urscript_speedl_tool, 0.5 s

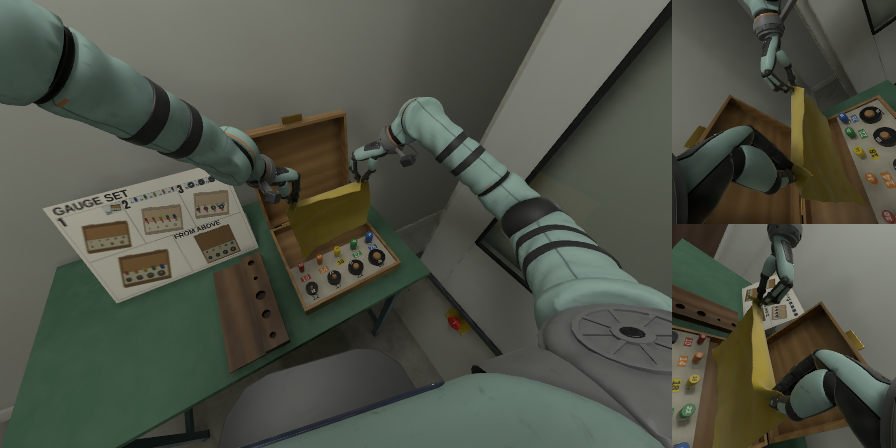R 69 382 484, -4 100 2, -95 -5 30, 0, tips 12 33 104, 16 45 105, 4 44 104. L -105 379 394, 1 100 2, -53 3 -85, 0, tips 10 -37 103, 14 -48 107, 4 -41 104. Base. Head -14 49. Camera 657, 0 76 65, 100 0 0

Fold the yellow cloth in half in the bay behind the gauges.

speedl(in_tool([0.000, 0.000, -0.002, 0.00, 0.00, 0.00]), a=5) # right
rq_move(255) # right
set_thumb([0.000, 0.000, 0.000]) # right
set_index([0.000, 0.000, 0.000]) # right
set_middle([0.000, 0.000, 0.000]) # right
speedl(in_tool([0.000, 0.000, -0.001, 0.00, 0.00, 0.00]), a=5) # left
rq_move(255) # left
set_thumb([0.000, 0.000, 0.000]) # left
set_index([0.000, 0.000, 0.000]) # left
set_middle([0.000, 0.000, 0.000]) # left
set_base([0.000, 0.000, 0.000])
set_head([0.00, 0.00])
